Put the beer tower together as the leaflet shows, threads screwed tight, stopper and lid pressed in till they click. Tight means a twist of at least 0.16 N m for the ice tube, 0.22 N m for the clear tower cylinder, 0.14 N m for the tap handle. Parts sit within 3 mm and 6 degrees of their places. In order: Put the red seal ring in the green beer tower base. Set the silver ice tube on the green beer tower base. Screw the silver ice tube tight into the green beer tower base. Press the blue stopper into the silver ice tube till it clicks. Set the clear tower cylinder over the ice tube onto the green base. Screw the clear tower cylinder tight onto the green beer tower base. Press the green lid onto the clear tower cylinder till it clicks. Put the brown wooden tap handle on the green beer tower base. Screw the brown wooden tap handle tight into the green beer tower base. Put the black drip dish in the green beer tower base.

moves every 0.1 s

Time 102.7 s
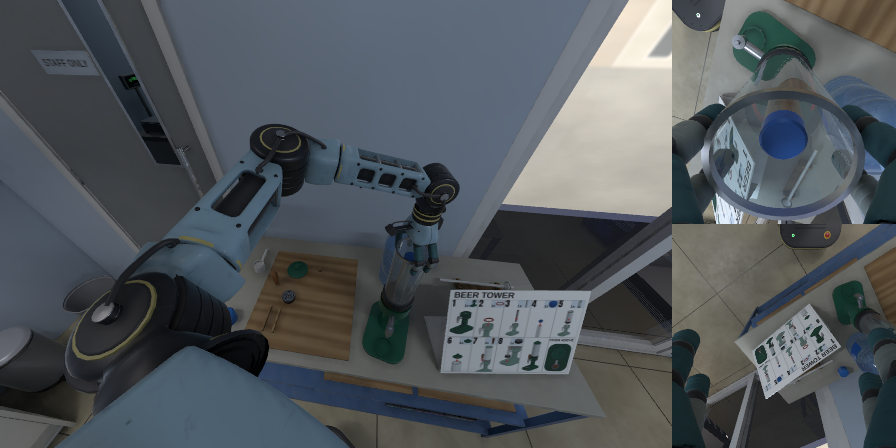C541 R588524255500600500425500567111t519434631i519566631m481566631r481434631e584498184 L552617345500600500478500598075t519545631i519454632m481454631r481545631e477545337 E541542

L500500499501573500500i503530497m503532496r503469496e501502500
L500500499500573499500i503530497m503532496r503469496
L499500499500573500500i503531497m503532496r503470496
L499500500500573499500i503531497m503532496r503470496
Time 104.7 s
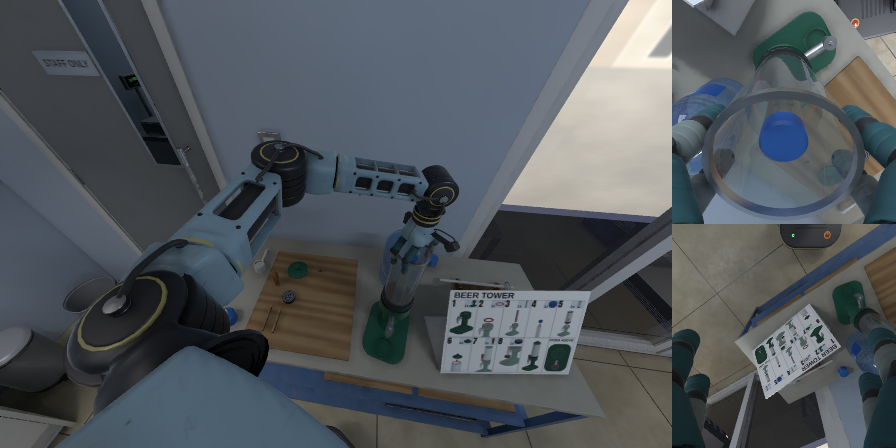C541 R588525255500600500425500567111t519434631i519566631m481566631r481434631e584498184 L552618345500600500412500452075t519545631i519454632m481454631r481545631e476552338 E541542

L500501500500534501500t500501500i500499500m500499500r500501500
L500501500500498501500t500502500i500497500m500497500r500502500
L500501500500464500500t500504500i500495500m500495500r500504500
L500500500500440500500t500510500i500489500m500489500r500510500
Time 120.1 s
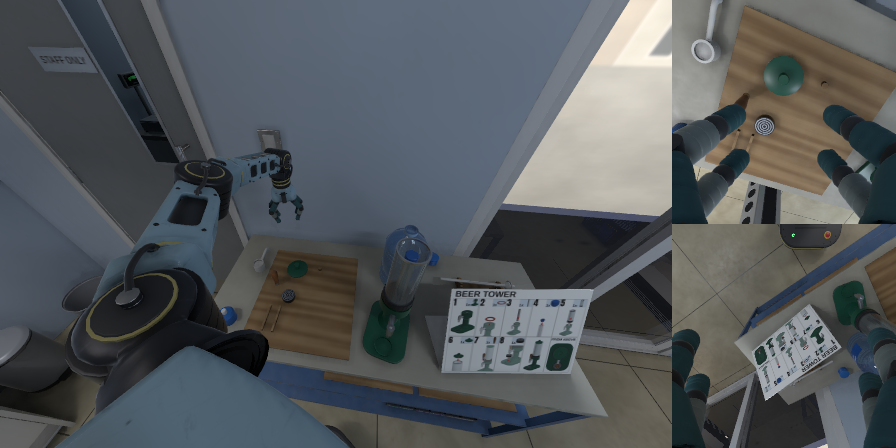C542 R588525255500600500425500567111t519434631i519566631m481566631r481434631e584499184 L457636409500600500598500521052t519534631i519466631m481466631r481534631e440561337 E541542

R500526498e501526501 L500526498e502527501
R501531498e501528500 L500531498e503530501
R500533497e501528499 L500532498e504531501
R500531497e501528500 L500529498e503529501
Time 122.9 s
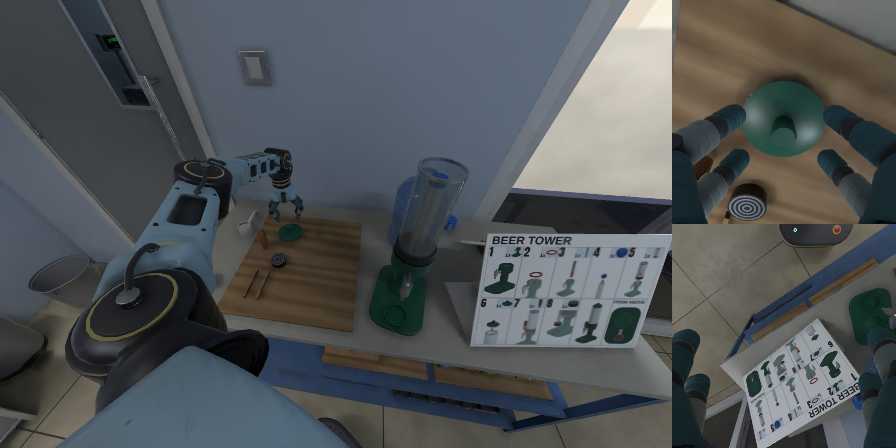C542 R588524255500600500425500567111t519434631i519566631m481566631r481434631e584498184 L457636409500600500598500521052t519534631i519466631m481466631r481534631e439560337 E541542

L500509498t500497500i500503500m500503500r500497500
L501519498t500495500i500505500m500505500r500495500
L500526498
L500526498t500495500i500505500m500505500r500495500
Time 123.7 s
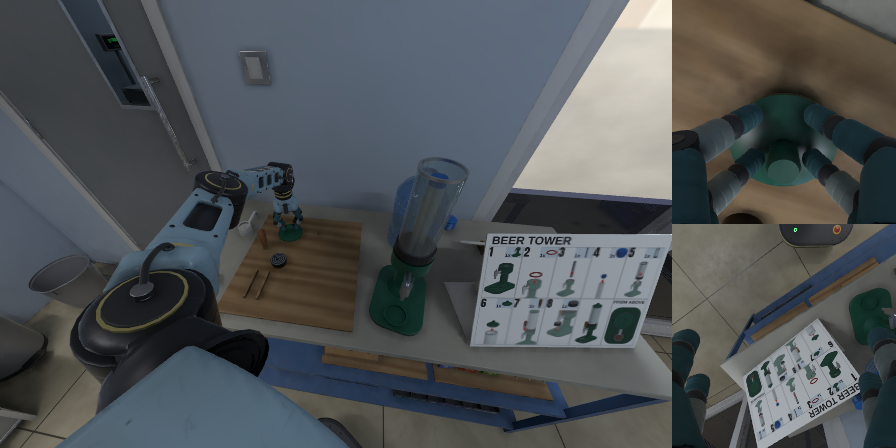C542 R588525255500600500425500567111t519434631i519566631m481566631r481434631e584498184 L457647409500600500598500521024t519519631i519479631m481479631r481520631e444566337 E541542

Lt500497499i500505499m500505499r500495498
L500499499500500500500t500494497i500511496m500511496r500488495
L500497498t500490496i500516493m500519492r500481492
L500494498t500489496i500516493m500520492r500480492
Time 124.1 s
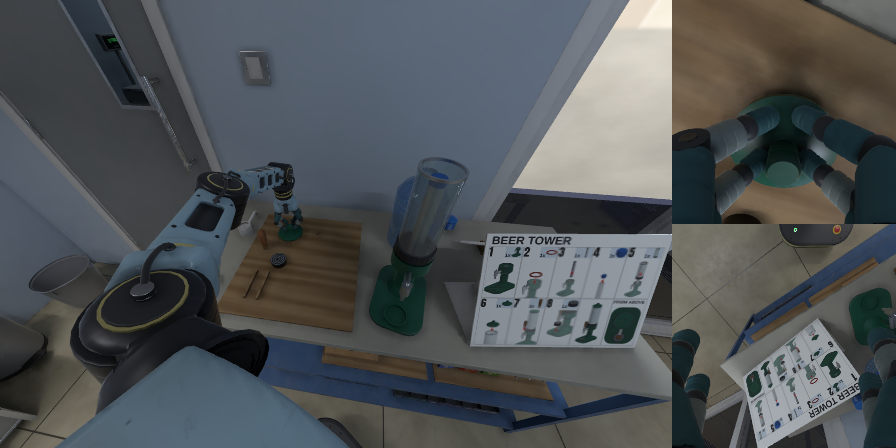C542 R588525255500600500425500567111t519434631i519566631m481566631r481434631e584498184 L457647409500600500598500522002t519511628i519492627m481482630r481517630e445566337 E541542

L500490498t500493497
L500487498t500498499i500505498
L500485498
L500484498
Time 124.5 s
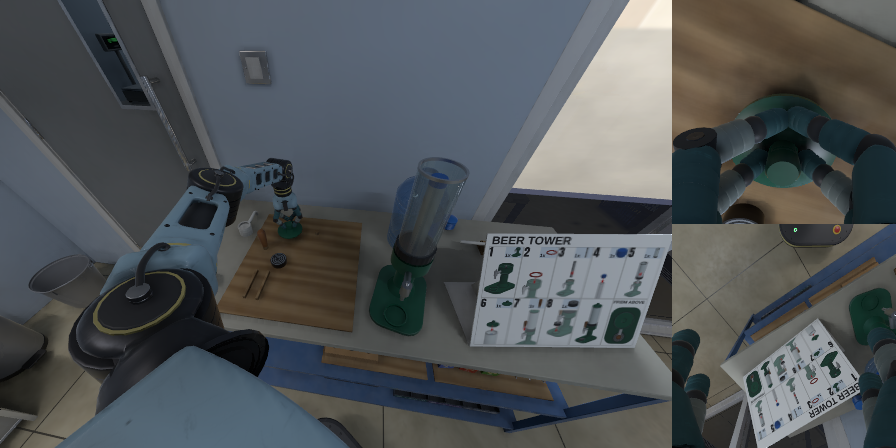C542 R588525255500600500425500567111t519434631i519566631m481566631r481434631e584498184 L457643409500600500598500522000t519509627i519496625m481482630r481517630e443564337 E541542

L500488498
hold
hold
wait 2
R500499498
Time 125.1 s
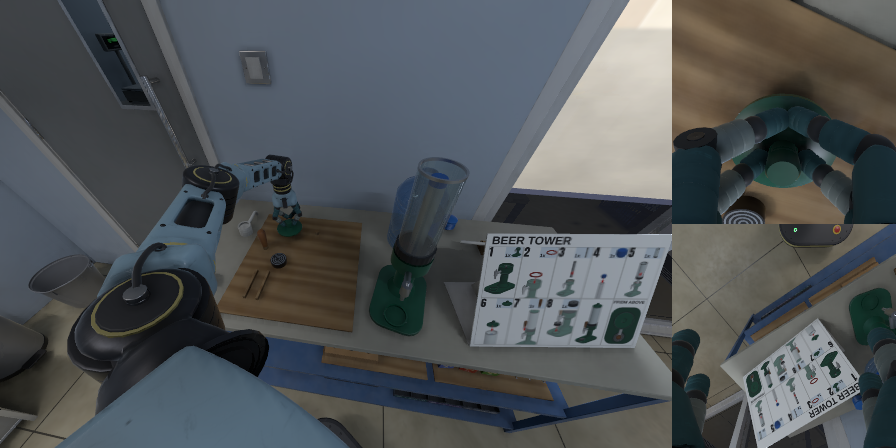C542 R588525255500600500425500567111t519434631i519566631m481566631r481434631e584498184 L457641409500600500598500522000t519509627i519496625m481482630r481517630e441563337 E541542

R500495498e500496501 L500494498e502495501
R500487498e500488501 L500486498e502487501
R500478498e500479502 L501476499e501479500
R500471498e499474503 L500469498e500473500
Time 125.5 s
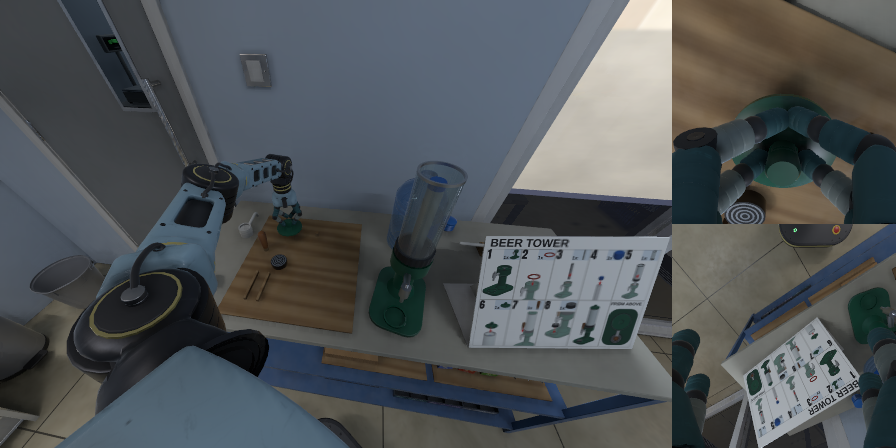C542 R588524255500600500425500567111t519434631i519566631m481566631r481434631e584498184 L457641409500600500598500522000t519509627i519496625m481482630r481517630e441562337 E541542

R500469497e499472503 L500467498e499472500
R500470498e499473502 L500469498e500472500
R500472498e500473502 L501472498e501474500
R500474498e500474501 L501473498e502474501
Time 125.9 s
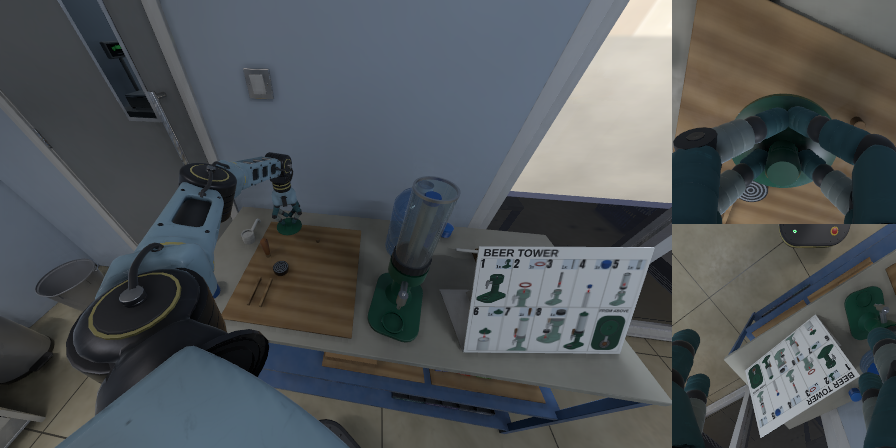C542 R588523255500600500425500567111t519434631i519566631m481566631r481434631e584497184 L457639409500600500598500522000t519509627i519496625m481482630r481517630e441562337 E541542

R500478498e501475500 L500476498e503476501
R500485498e503480499 L500483499e505482501
Re502488500
hold
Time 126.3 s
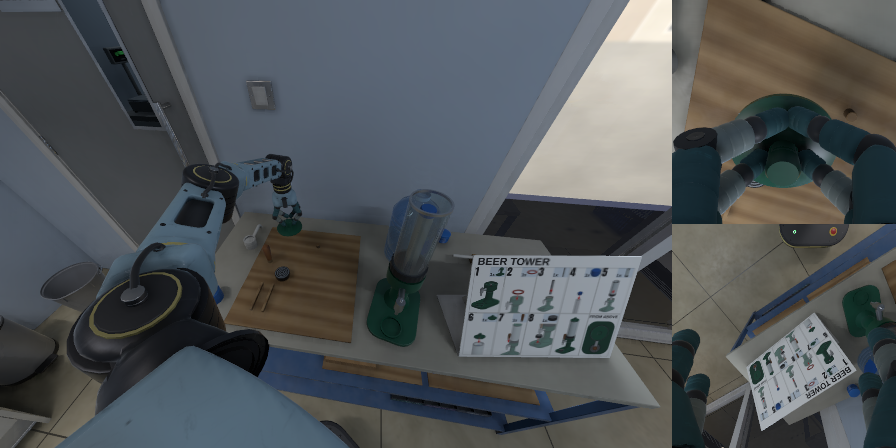C542 R588524255500600500425500567111t519434631i519566631m481566631r481434631e584498184 L457641409500600500598500522000t519509627i519496625m481482630r481517630e442562337 E541542

hold
L500498498
hold
hold
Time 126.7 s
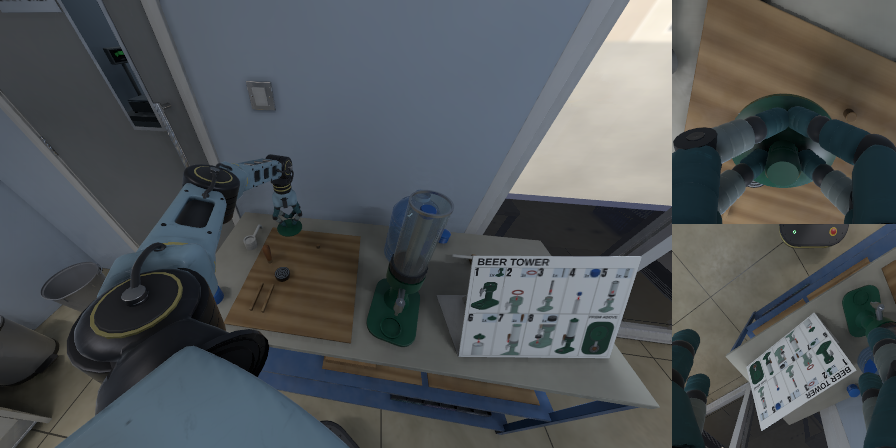C542 R588524255500600500425500567111t519434631i519566631m481566631r481434631e584498184 L457641409500600500598500522000t519509627i519496625m481482630r481517630e441562337 E541542

L505484494
L512469490500499500500
L525453483500497500500
L535444476500496500500
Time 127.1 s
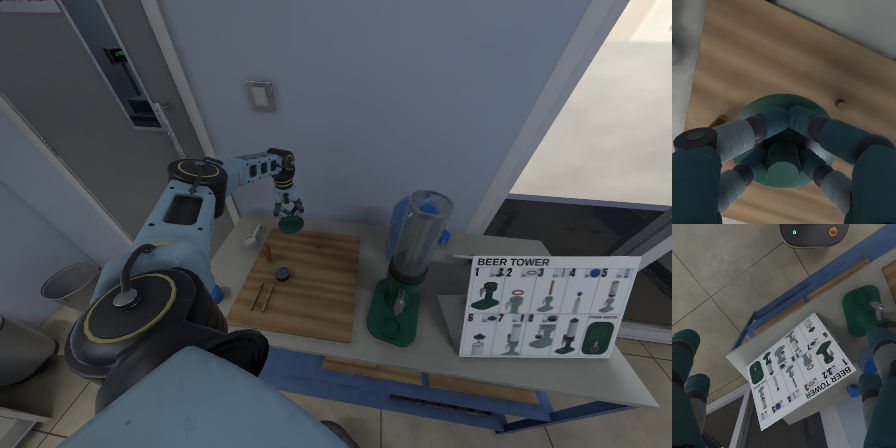C542 R588524255500600500425500567111t519434631i519566631m481566631r481434631e584498183 L460633406500600500597500523000t519509627i519496625m481482630r481517630e437558336 E541542

L542439471500496500500
L545437469500496500500
L545437469499495500500
L545437469499495500500
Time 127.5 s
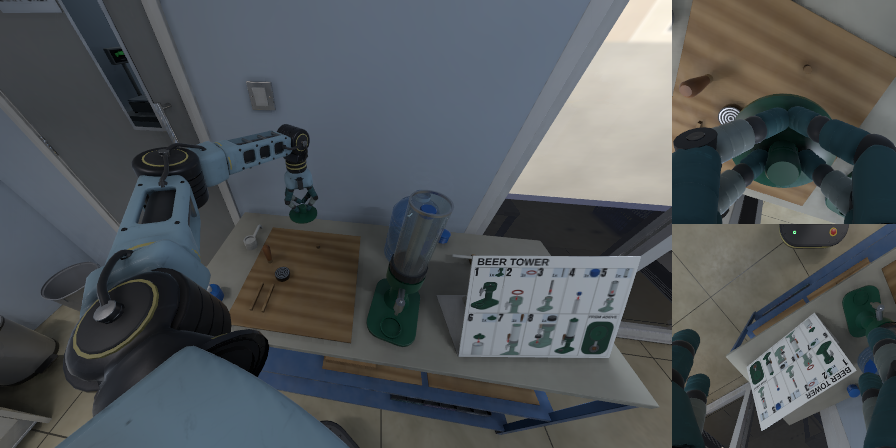C542 R588524255500600500425500567111t519434631i519566631m481566631r481434631e584498184 L475613397500600501596500528000t519509627i519496625m481482630r481517630e431552334 E541542

L546438469499495500500
L546438469499495500500
L546438468499495500500e520477505
L547438468499495500500
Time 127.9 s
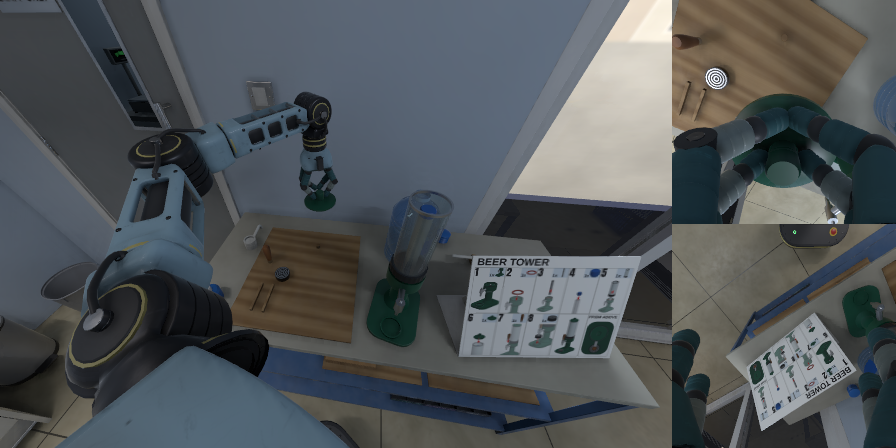C542 R588524255500600500425500567111t519434631i519566631m481566631r481434631e584498184 L490592387500600501594499534000t519509627i519496625m481482630r481517630e434546334 E541542

L548439467499495500500
L550441466499495500500
L552445465499495500500
L555449463499495500500
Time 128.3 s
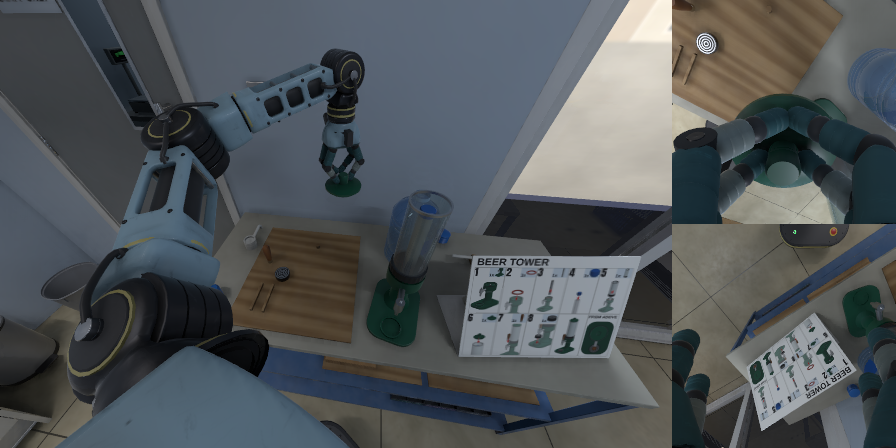C542 R588524255500600500425500567111t519434631i519566631m481566631r481434631e584498184 L507572377500600501592500539000t519509627i519496625m481482630r481517630e444538336 E541542

L558454461499495500500
L560460459500494500500
L563469458500494500500e552476492
L564477457500493500500
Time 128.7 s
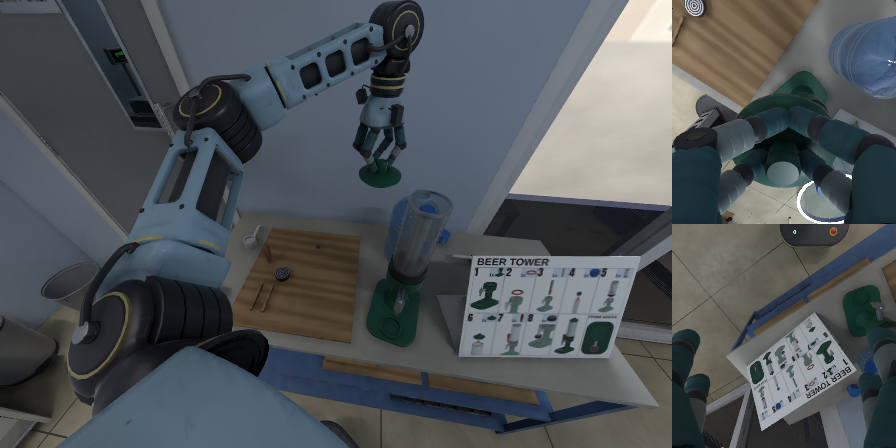C542 R588524255500600500425500567111t519434631i519566631m481566631r481434631e584498184 L524560365500600501590500545000t519509627i519496625m481482630r481517630e460529335 E541542

L562489458500493499500
L557499462500494499500
L542512471500496499500
L525519482
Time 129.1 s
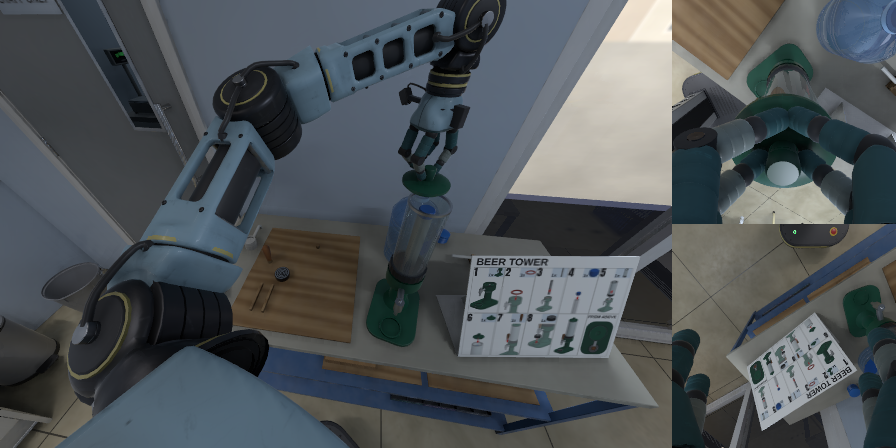C541 R588525255500600500425500567111t519434631i519566631m481566631r481434631e583498184 L546557351499600501586500551000t519509627i519496625m481482630r481517630e476526331 E541542

L510517492
hold
L499503499
hold
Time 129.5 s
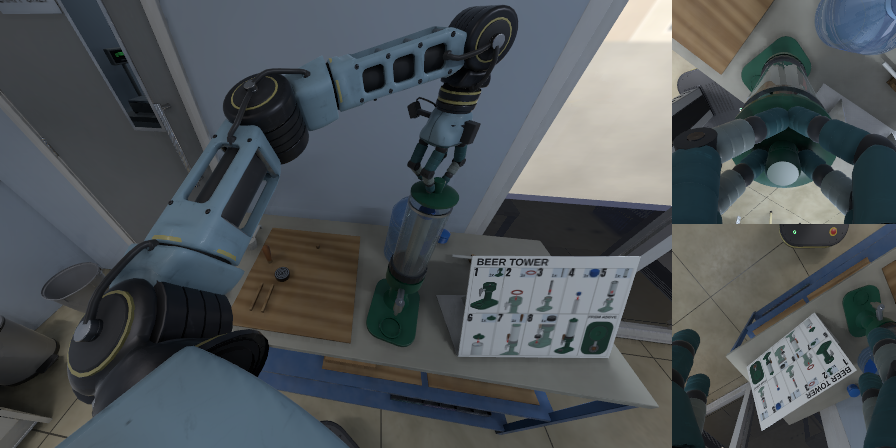C542 R588525255500600500425500567111t519434631i519566631m481566631r481434631e584498184 L549561349500600501585500552000t519509627i519496625m481482630r481517630e477527331 E541542

hold
hold
hold
hold
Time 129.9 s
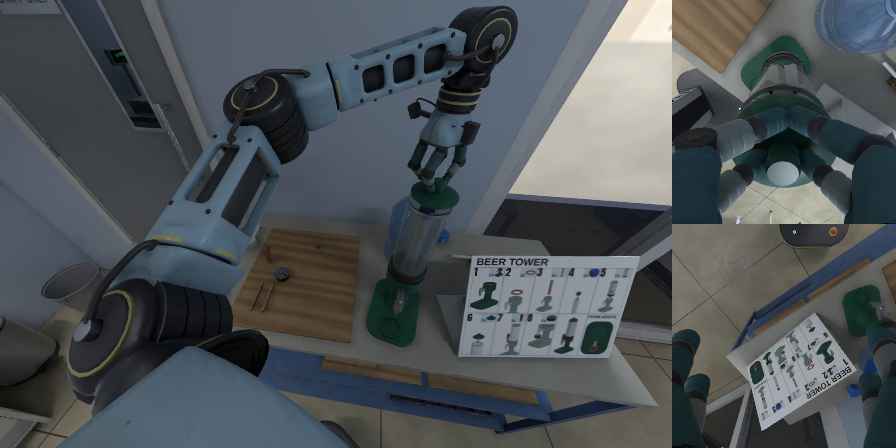C541 R588525255500600500425500567111t519434631i519566631m481566631r481434631e584498184 L549562349500600501585500552000t519509627i519496625m481482630r481517630e477528332 E541542

L497500501
hold
hold
hold
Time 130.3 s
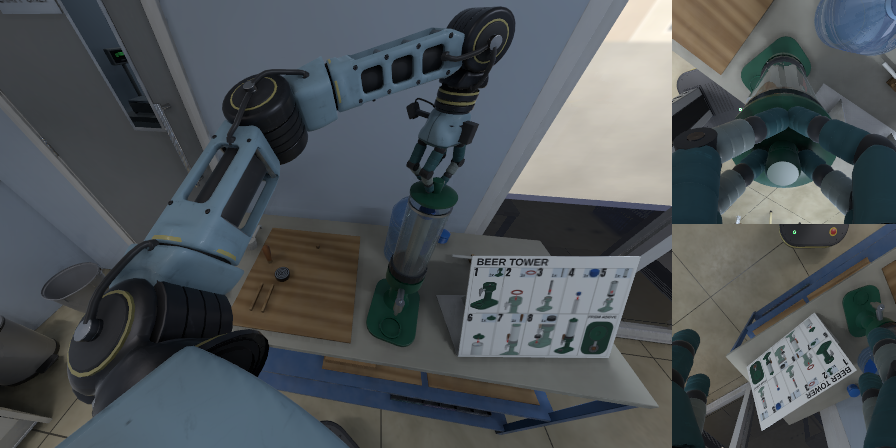C542 R588525255500600500425500567111t519434631i519566631m481566631r481434631e584498184 L549562349500600500585500552000t519509627i519496625m481482630r481517630e477528332 E541542

hold
L499501499
L499503498
L499507498
L499509498
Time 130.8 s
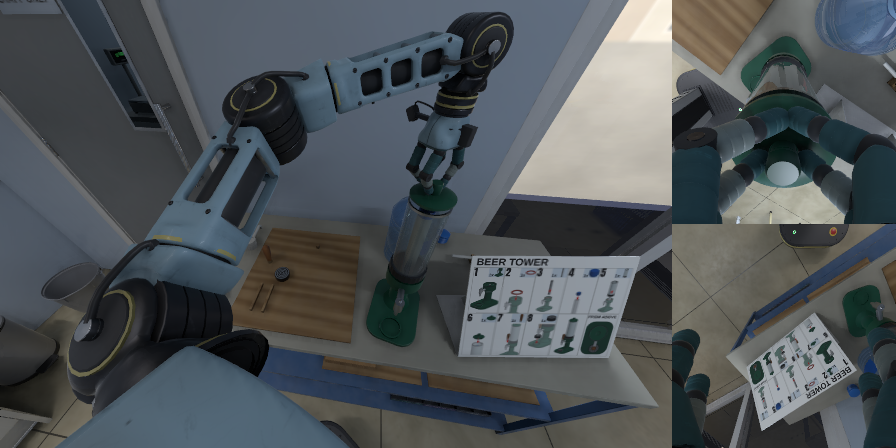C542 R588525255500600500425500567111t519434631i519566631m481566631r481434631e584498184 L549563349500600501585500552000t519509627i519496625m481482630r481517630e477528332 E541542

L499511499
L499511500
L499511499
L499510498
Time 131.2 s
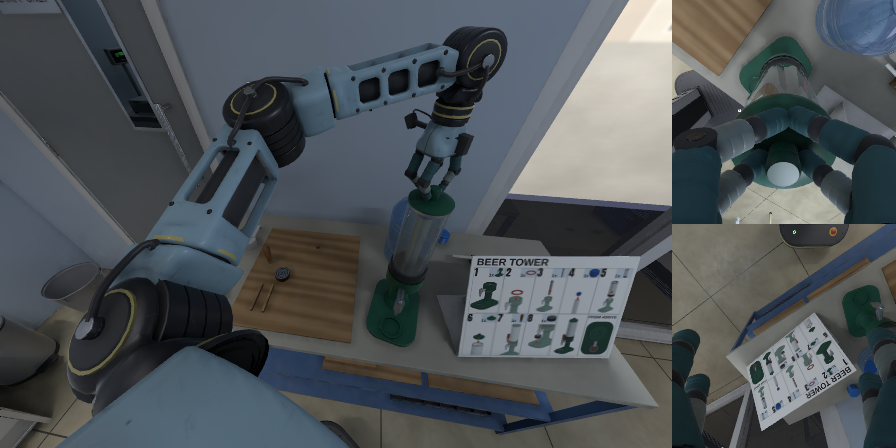C542 R588525255500600500425500567111t519434631i519566631m481566631r481434631e584498184 L549566349500600501585500552000t519509627i519496625m481482630r481517630e476530333 E541542

L499510498
L500512499
L500511499i500503499
L500510499500500501500
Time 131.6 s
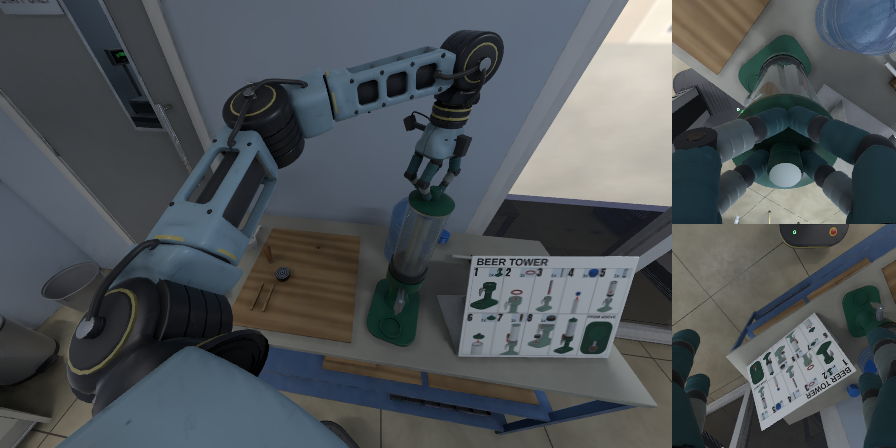C541 R588525255500600500425500567111t519434631i519566631m481566631r481434631e584498185 L549567350501600500585499552000t519509627i519496625m481483629r481518630e476530334 E541542

L500507499t500503501i500496501m500510496r500487496
L500504499t500513503i500484504m500497500r500501500
L500503499t500520504i500476505m500488502r500511501
Lt500518503i500478505m500486502r500513502
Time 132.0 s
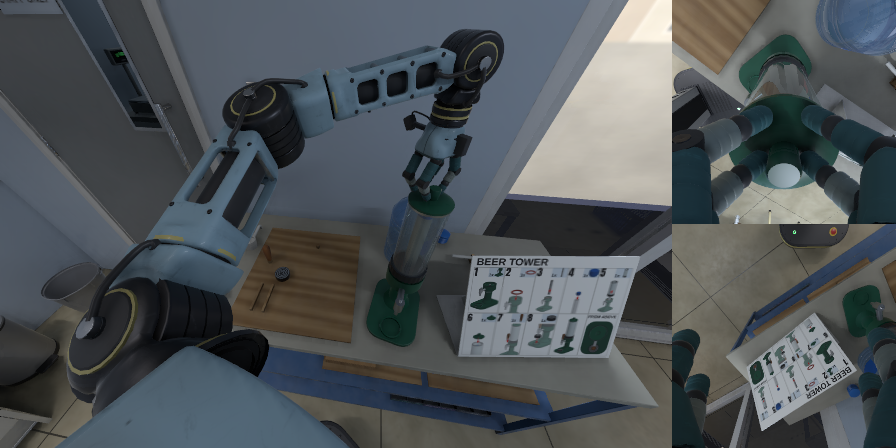C541 R588525255500600500425500567111t519434631i519566631m481566631r481434631e584498184 L549567349501600500585499552026t519523630i519480630m481481629r481520629e476530333 E541542

Lm500485502r500515502
Li500493501m500484502r500515502
Lm500485502r500514502
L500503500m500487502r500513502
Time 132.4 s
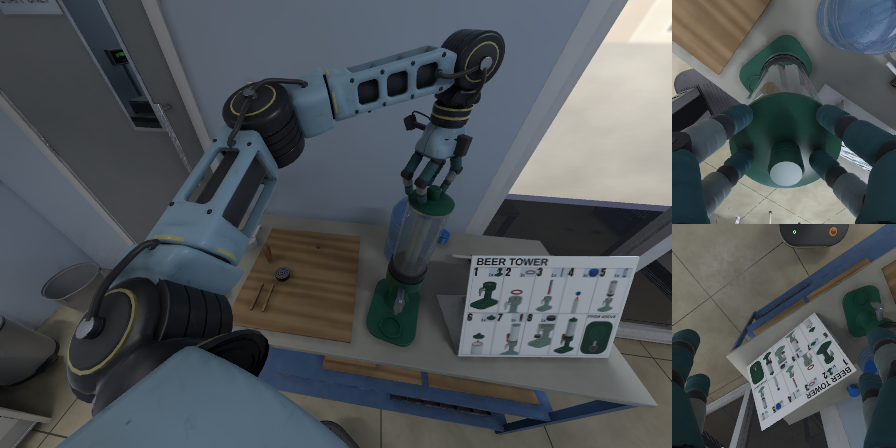C541 R588525255500600500425500567111t519434631i519566631m481566631r481434631e584498184 L549567349501600500585499552043t519530631i519470631m481467631r481528630e476530334 E541542

Lm500496501r500512502
L501502501500499501500m500504500r500512502
L501493501m500506500r500512502
L500479501r500512502
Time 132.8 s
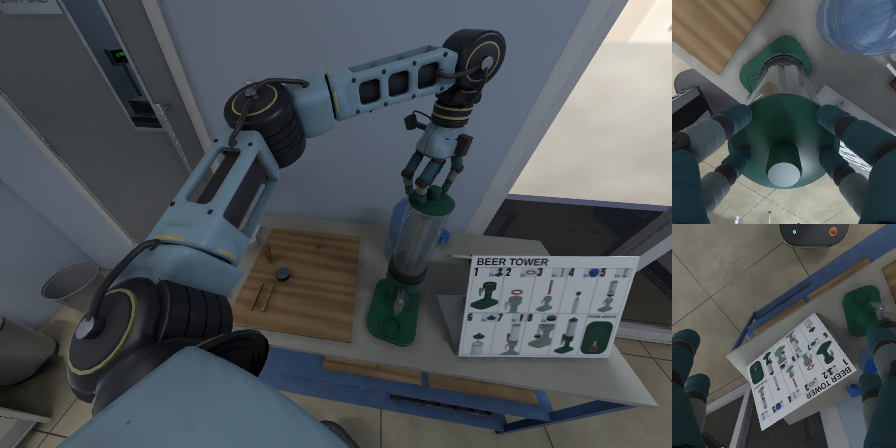C541 R588525255500600500425500567111t519434631i519566631m481566631r481434631e584498184 L549566349500600500585500553043t519530631i519470631m481468631r481537632e476530333 E541542

L494469501500496500500r500499500
L483471504500491500500r500493499
L468485510500482500500r500492499
L452503519500473500500r500494499e460502508
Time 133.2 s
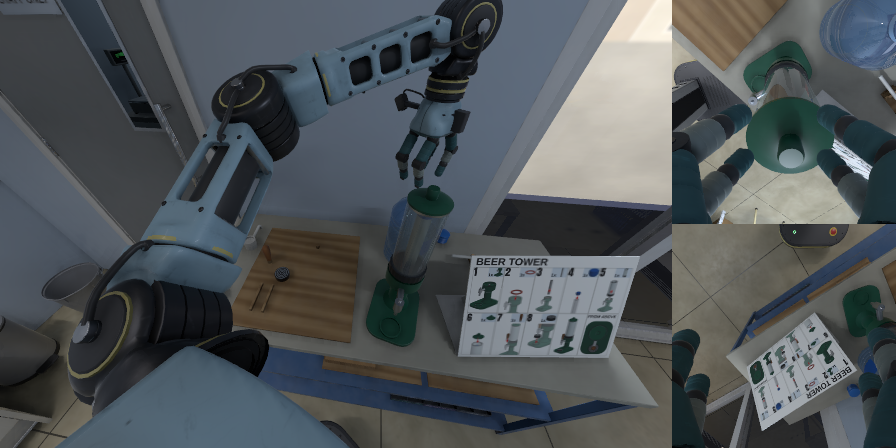C541 R588525255500600500425500567111t519434631i519566631m481566631r481434631e583498184 L543558352500600500577500563044t519530631i519470631m481469631r481533631e474527333 E541542

L440519525500466501500t500498500i500502500m500503500r500495500
L434530527500462501500i500504499m500504499
L432537526499460501500t500493499i500512498m500511498r500490499
L433541523499460501500t500497499i500504499m500504499r500496499
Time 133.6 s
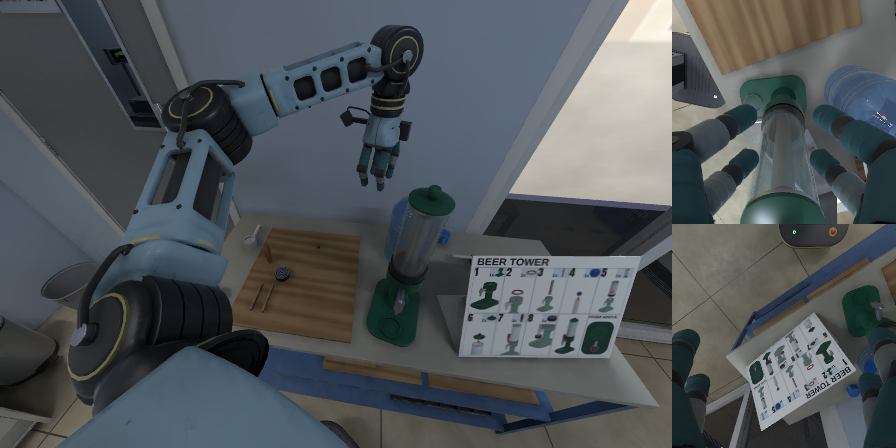C542 R588524255500600500425500567111t519434631i519566631m481566631r481434631e584498184 L521568361500600500543500591034t519526631i519476630m481475630r481526631e454531335 E541542

L434544521499461501500t499500500i500498500m500499500r500499500
L435547520500463501500t500503501i500495501m500496501r500503501
L437549519500464501500r500503501
L438551518500465501500
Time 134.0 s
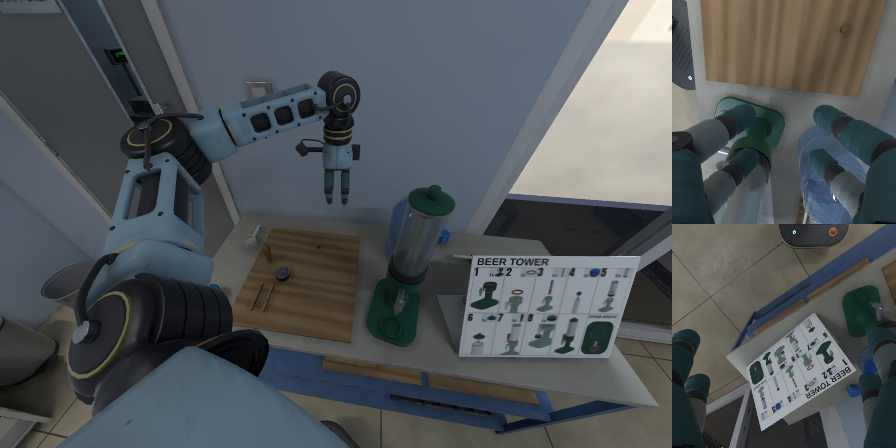C542 R588524255500600500425500567111t519434631i519566631m481566631r481434631e584498184 L500584368500600500500500600039t519528631i519473631m481473631r481527631e435541334 E541542

L440553517500465501500r500501500
L441554515500466501500
L442554515500466500500
L442555515500467500500
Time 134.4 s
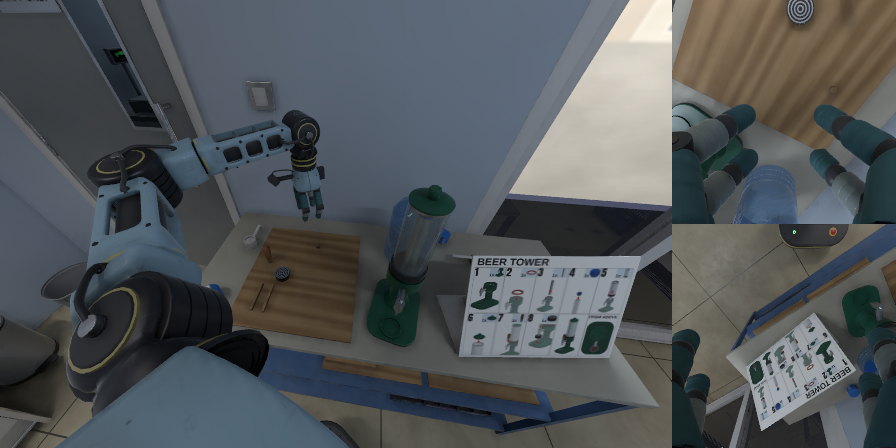C542 R588524255500600500425500567111t519434631i519566631m481566631r481434631e584498184 L480603374500600499460501592039t519528631i519473631m481473631r481528631e421551328 E541542

L441555515500467501500
L442555515500467501500
L442555514501467501500
L442555515501467501500
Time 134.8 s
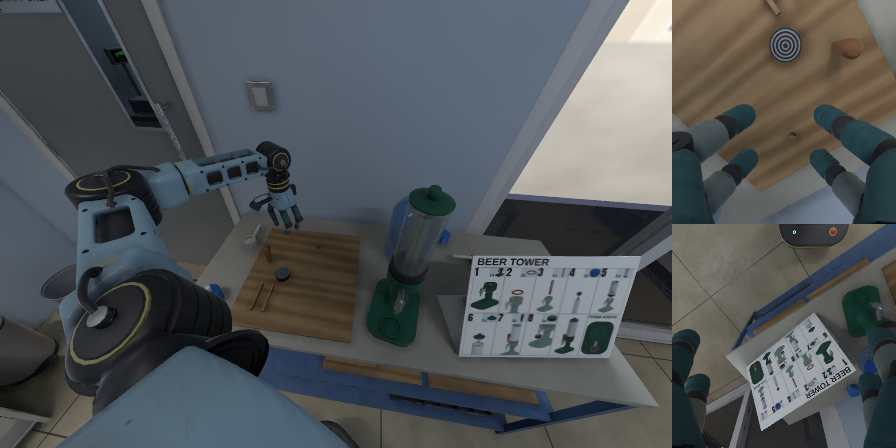C542 R588524255500600500425500567111t519434631i519566631m481566631r481434631e584498184 L460622380500600498428501569039t519528631i519473631m481473631r481528631e413556322 E541542

L442555515501467501500
L443553515501467501500
L450549513501471501500
L462543509501478500500
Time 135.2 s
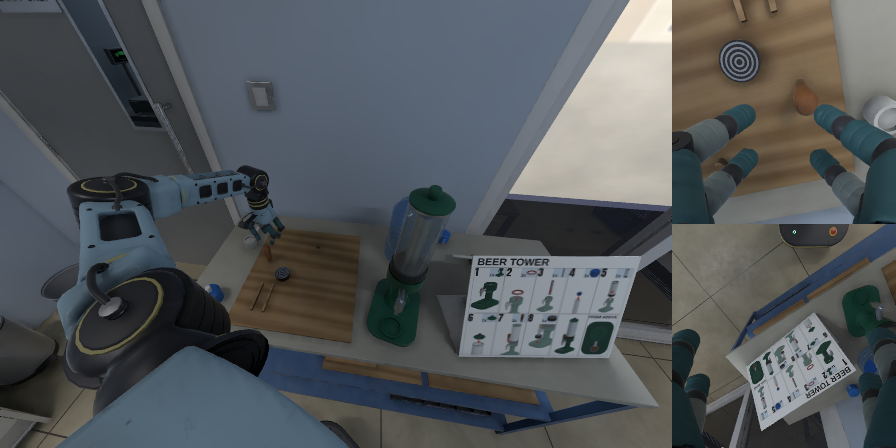C542 R588524255500600500425500567111t519434631i519566631m481566631r481434631e584498184 L442641385500600498408501539039t519528631i519473631m481473631r481528631e412558321 E541542

L477531506501487500500
L490517502502494500500
hold
L500500499
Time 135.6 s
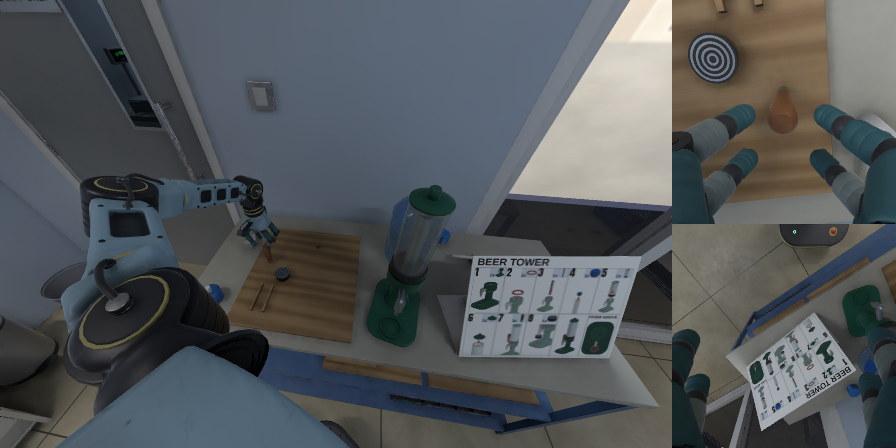C542 R588524255500600500425500567111t519434631i519566631m481566631r481434631e584498184 L437647386500600499405500531039t519528631i519473631m481473631r481528631e413559322 E541542

hold
L500499499500500500500
hold
hold
hold
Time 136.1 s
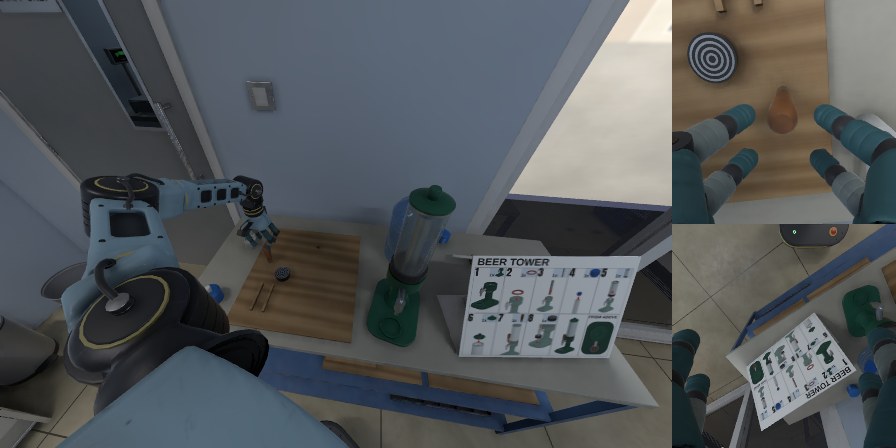C542 R588524255500600500425500567111t519434631i519566631m481566631r481434631e584498184 L437647387500600499405500531039t519528631i519473631m481473631r481528631e414559322 E541542

hold
L501498498
L502498498
hold
hold
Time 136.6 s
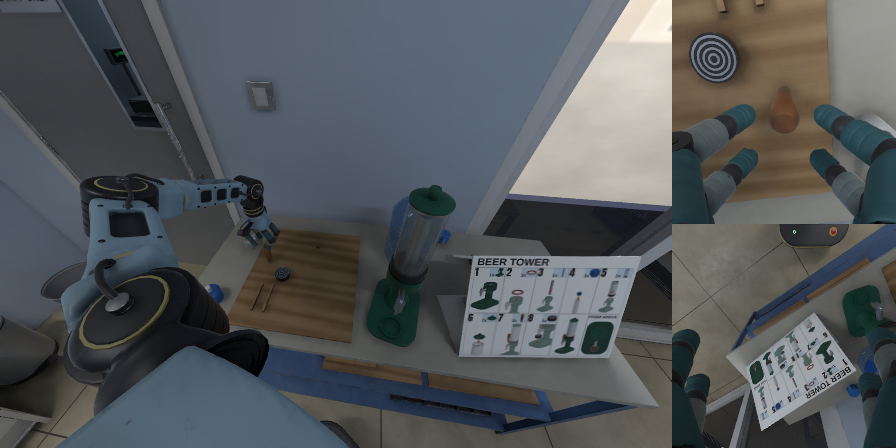C542 R588524255500600500425500567111t519434631i519566631m481566631r481434631e584498184 L438647387500600499405500531039t519528631i519473631m481473631r481528631e413559322 E541542

hold
hold
L500508498t500488500i500511500m500511500r500488500
L500518498501500500500t500493498i500509498m500509498r500490498
L500524498t500496500i500504500m500504500r500496500
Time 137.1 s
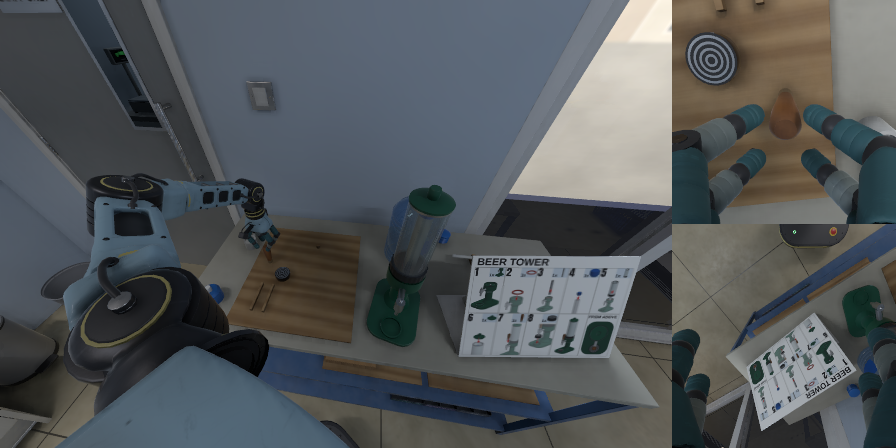C541 R588524255500600500425500567111t519434631i519566631m481566631r481434631e584498184 L438649387500600499405501531026t519521631i519479631m481479631r481521631e414559323 E541542

L500524498t500495500i500505500m500505500r500495500
L500519499t500496501i500503501
L500513499t500495500i500504500r500495500
L500507498t500494500i500505500m500505500r500495500
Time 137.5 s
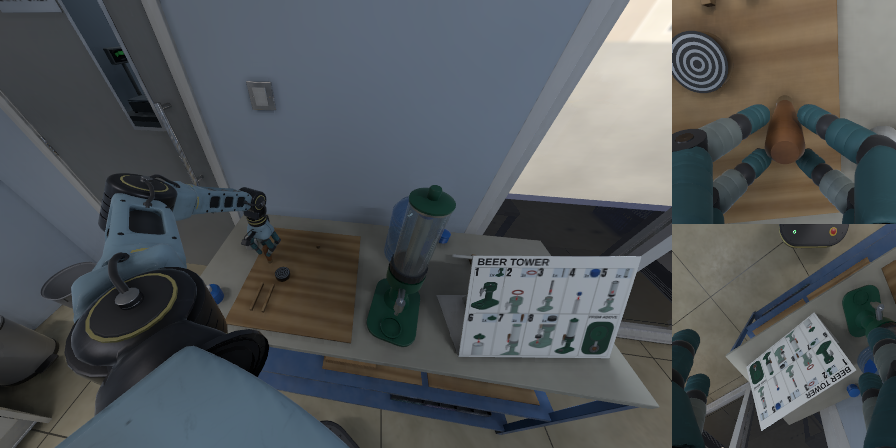C542 R588524255500600500425500567111t519434631i519566631m481566631r481434631e584498184 L438657386500600500405500531017t519516631i519483631m481483631r481516631e417560325 E541542

Lt500494500i500505500m500505500r500495500
Lt500495500m500505500r500495500
L500499499t500494500i500505500m500505500r500495500
Lt500494500i500505500m500505500r500495500
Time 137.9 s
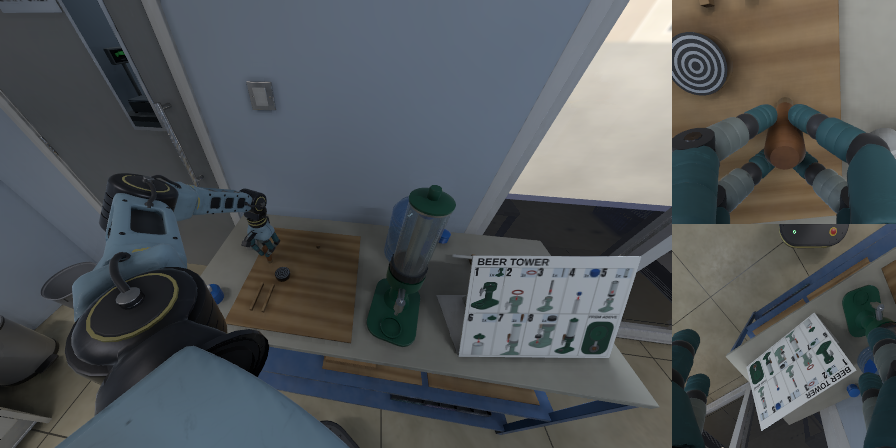C542 R588524255500600500425500567111t519434631i519566631m481566631r481434631e584498184 L438658386500600500405500531005t519509631i519488631m481489631r481511631e418560325 E541542

Lt500494500i500505500m500505500r500495500
L500496499i500505500m500505500r500495500
L500493499i500505500m500505500r500495500
L500488499t500494498i500508497m500508497r500492497
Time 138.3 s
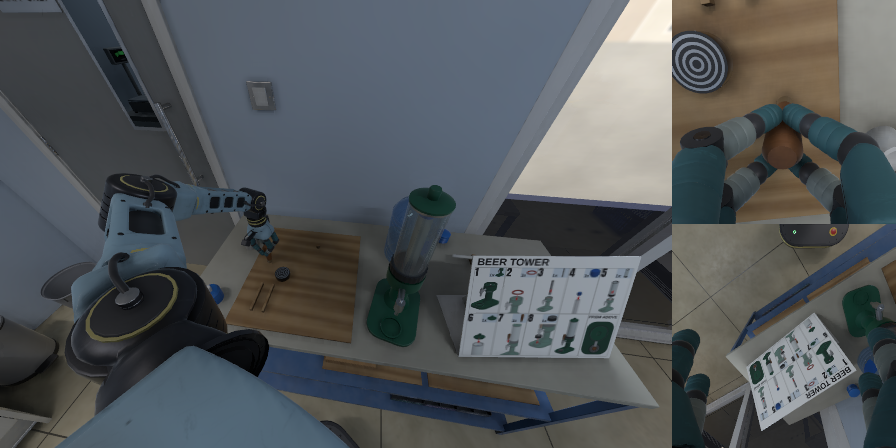C542 R588524255500600500425500567111t519434631i519566631m481566631r481434631e584498184 L438656386500600500405500531000t519506632i519492632m481492632r481507632e417560325 E541542

L500485498t500484492i500522488m500522488r500478488
L500482498t500477486i500532478m500532478r500468478
L500482498t499476484i500534475m500533475r500467475
L500487499i500535474m500533475r500467474
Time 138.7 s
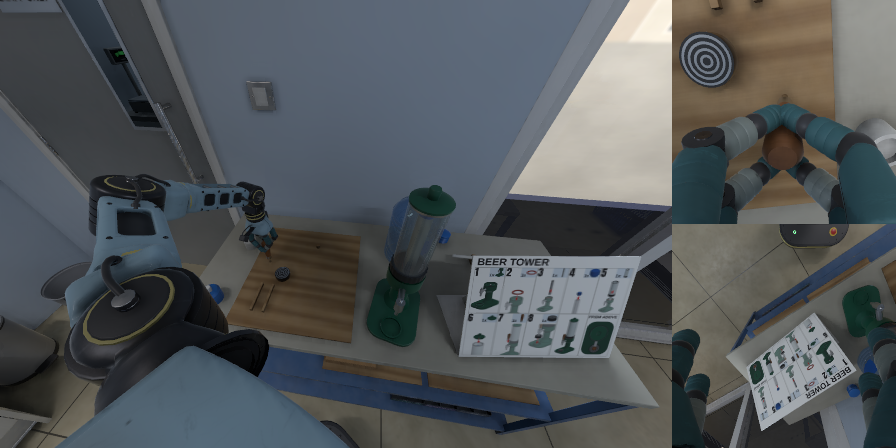C542 R588524255500600500425500567111t519434631i519566631m481566631r481434631e584498184 L438651386500600500405500531000t519503630i519493631m481495630r481505631e415559323 E541542

L500493499i500534475r500467475
hold
hold
hold
hold
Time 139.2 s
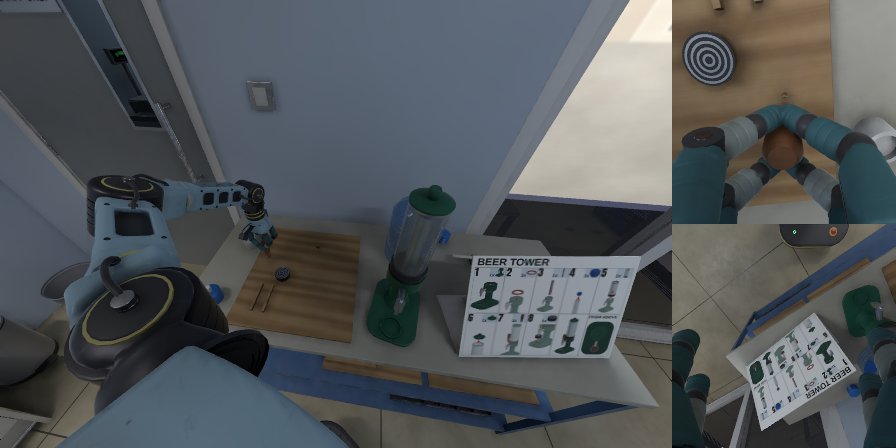C542 R588524255500600500425500567111t519434631i519566631m481566631r481434631e584498184 L438650386500600500405500531000t519503630i519493631m481495630r481504630e414559323 E541542

L506487494
L513476489501501500500
L528469479501503500500
L541469469501505500500
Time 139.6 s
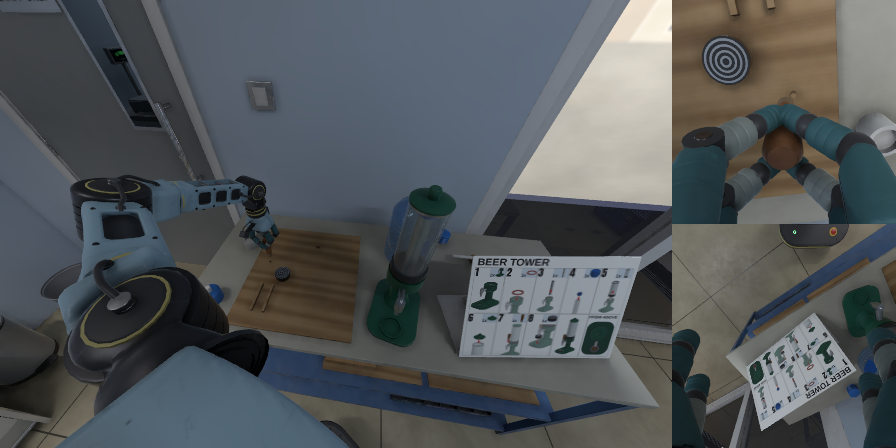C542 R588524255500600500425500567111t519434631i519566631m481566631r481434631e584498184 L442644384500600501405500532000t519503630i519493631m481495630r481504630e411559320 E541542

L552470462500506500500
L558470459500507500500
L560470457500507500500
L560470457500508499500
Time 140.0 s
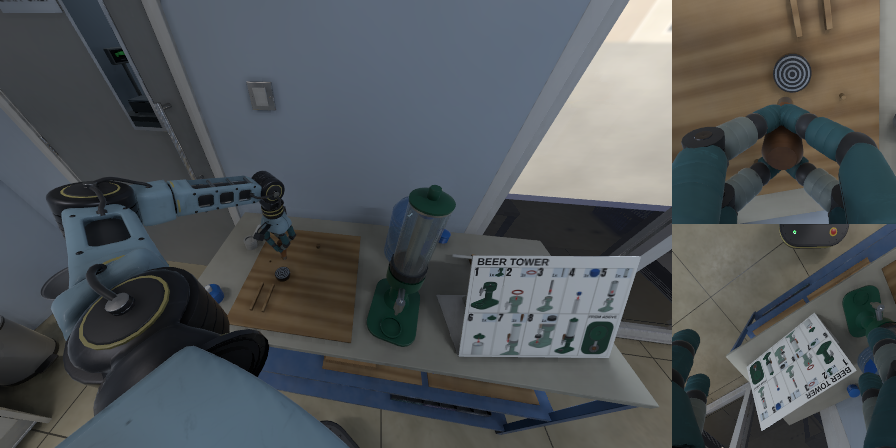C541 R588524255500600500425500567111t519434631i519566631m481566631r481434631e584498184 L460634371500600502408499539000t519503630i519493631m481495630r481504630e409558317 E541542

L559471456500507499500
L559471456500507499500
L560471456500507500500
L561471456500508499500
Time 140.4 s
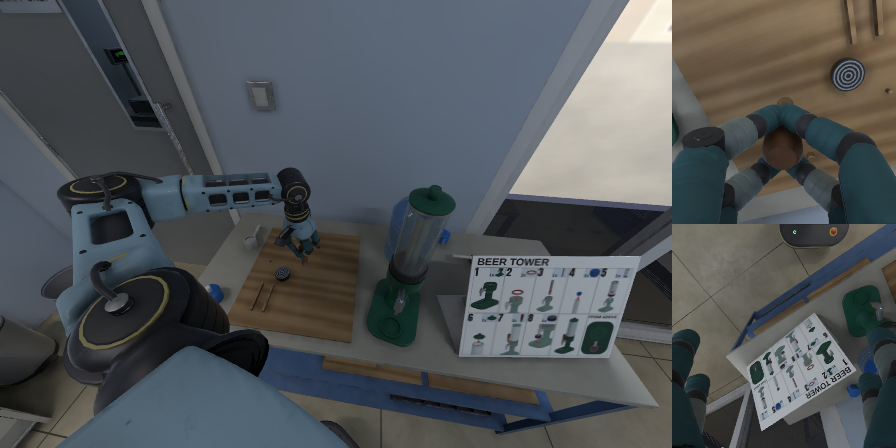C541 R588524255500600500425500567111t519434631i519566631m481566631r481434631e584498184 L480625357500600503411499546000t519503630i519493631m481495630r481504630e412557321 E541542

L561472456500508499500e532491527
Re501498499 L561474456500508499500e539487529
L561475456500508500500
L562477456500507500500
